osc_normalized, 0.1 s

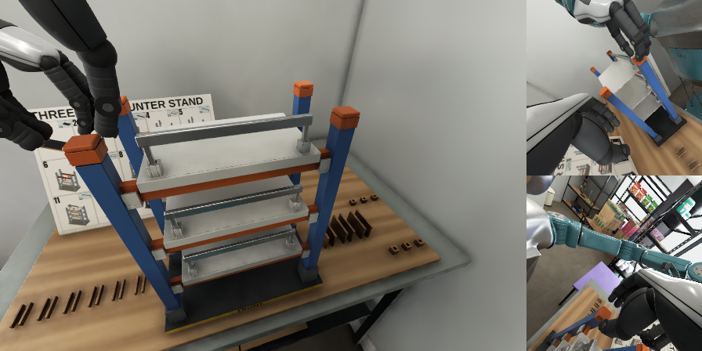R 383 79 1209, 2 3 -100, -3 100 3, 34, tips 15 23 124, 21 71 125, 4 71 126. L 521 160 1154, -1 -2 -100, 2 100 -2, 34, tips 15 -22 124, 21 -71 125, 4 -71 125. Base. Head -16 38. Camera 191 -24 1280, 76 -22 -61, -27 -96 0

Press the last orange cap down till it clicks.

[0.003, 0.046, 0.001, 0.000, 0.000, 0.000, 0.30, 0.000, 0.000, 0.000, 0.000, 0.000, 0.000, 0.000, 0.000, 0.000, 0.000, 0.000, 0.000, 0.000, 0.000, 0.000, 0.28, 0.000, 0.000, 0.000, 0.000, 0.000, 0.000, 0.000, 0.000, 0.000, 0.000, 0.000, 0.000, 0.000, 0.000]
